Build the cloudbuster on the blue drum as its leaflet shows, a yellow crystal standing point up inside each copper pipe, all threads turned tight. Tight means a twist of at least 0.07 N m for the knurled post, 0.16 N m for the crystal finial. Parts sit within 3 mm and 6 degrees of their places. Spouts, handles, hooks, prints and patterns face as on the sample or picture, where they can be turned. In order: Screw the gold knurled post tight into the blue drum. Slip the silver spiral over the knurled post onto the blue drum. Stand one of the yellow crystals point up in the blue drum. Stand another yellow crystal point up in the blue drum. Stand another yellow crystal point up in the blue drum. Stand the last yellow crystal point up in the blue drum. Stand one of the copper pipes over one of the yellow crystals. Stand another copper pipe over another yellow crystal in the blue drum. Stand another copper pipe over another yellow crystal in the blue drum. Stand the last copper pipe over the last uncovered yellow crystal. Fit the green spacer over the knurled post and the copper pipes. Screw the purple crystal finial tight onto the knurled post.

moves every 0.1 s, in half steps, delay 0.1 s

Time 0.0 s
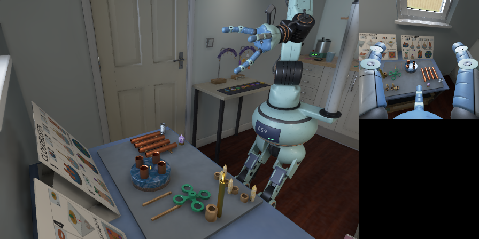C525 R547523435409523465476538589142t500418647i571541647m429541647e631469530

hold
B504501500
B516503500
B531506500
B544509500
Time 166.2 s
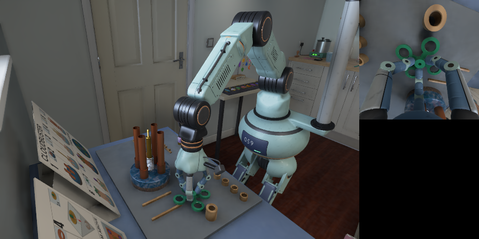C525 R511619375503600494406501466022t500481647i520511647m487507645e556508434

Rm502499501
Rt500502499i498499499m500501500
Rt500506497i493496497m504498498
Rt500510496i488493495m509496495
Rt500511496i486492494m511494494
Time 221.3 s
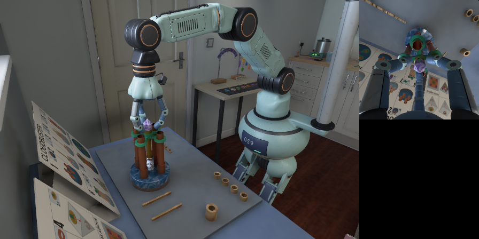C525 R477574396500600500551500414037t500474647i523513646m477513646e547505447

R502452501t500494500i505504500m495503500
R507446504498500503500t500489500i510506500m490506500
R515456511496500507500t500490500
R524470518492500509500
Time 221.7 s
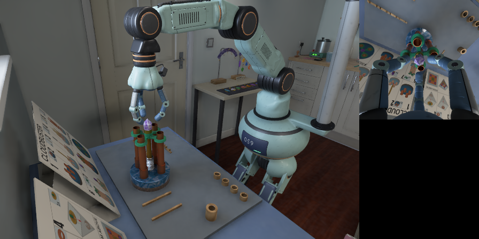C525 R477566396499600499551500414046t500468647i527515646m473515646e548503448

R536486525490500513500
R544494532488500516500
R551494536487500518500
R554494538486500520500
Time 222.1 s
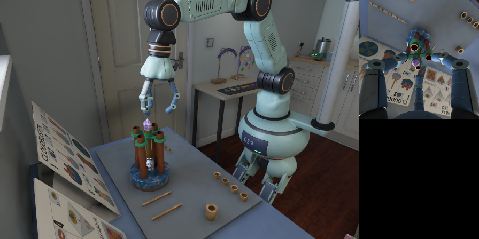C525 R484562401490599492551498414060t500462647i533519646m467519646e561488457

R560496541485500522500
R563498543484500521500
R560498541484500521500
R544498532488500516500
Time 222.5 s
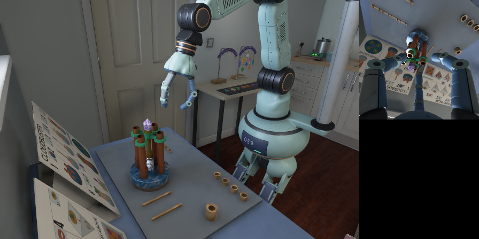C525 R496561410474595480551497414060t500462647i533519646m467519646e580475471

R531498522494500510500
R516500512497500505500
hold
hold
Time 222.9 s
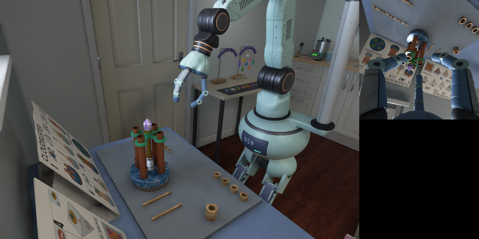C525 R503560415465590474552496415060t500462647i533519646m467519646e591471478

hold
hold
hold
hold
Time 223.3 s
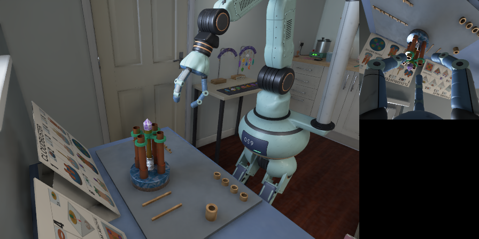C525 R503560415465590474552496415060t500462647i533519646m467519646e591471478

hold
hold
hold
hold
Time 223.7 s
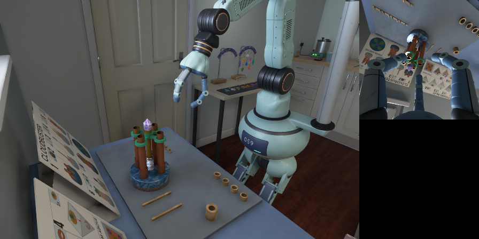C525 R503560415465590475552496415060t500462647i533519646m467519646e591471478

hold
hold
hold
hold
